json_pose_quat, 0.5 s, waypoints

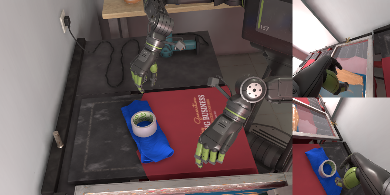R 542 -244 182, -1 0 -100, 100 -8 -1, 18, tips 15 24 125, 16 70 125, 6 43 74, -10 40 66, -21 39 60. L 677 114 202, 13 -2 -99, -99 9 -14, 28, tips 15 -17 124, 15 -77 125, 6 -44 74, -10 -41 66, -21 -39 60. Camera 1164 428 946, -50 -55 -66, -68 72 -8
{"right": {"position": [0.542, -0.244, 0.182], "rotation": [0.002, -0.735, -0.678, 0.003], "gripper": 0.018, "thumb": [0.015, 0.024, 0.125], "index": [0.016, 0.070, 0.125], "middle": [0.006, 0.043, 0.074], "ring": [-0.010, 0.040, 0.066], "little": [-0.021, 0.039, 0.060]}, "left": {"position": [0.677, 0.114, 0.202], "rotation": [0.044, -0.672, 0.738, -0.051], "gripper": 0.028, "thumb": [0.015, -0.017, 0.124], "index": [0.015, -0.077, 0.125], "middle": [0.006, -0.044, 0.074], "ring": [-0.010, -0.041, 0.066], "little": [-0.021, -0.039, 0.060]}}

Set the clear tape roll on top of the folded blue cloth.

{"right": {"position": [0.540, -0.244, 0.183], "rotation": [0.004, -0.735, -0.678, 0.005], "gripper": 0.017, "thumb": [0.015, 0.024, 0.124], "index": [0.015, 0.070, 0.125], "ring": [-0.010, 0.041, 0.066]}, "left": {"position": [0.677, 0.114, 0.203], "rotation": [0.044, -0.672, 0.738, -0.052], "thumb": [0.015, -0.018, 0.124], "index": [0.015, -0.077, 0.126], "ring": [-0.010, -0.040, 0.066], "little": [-0.021, -0.039, 0.059]}}
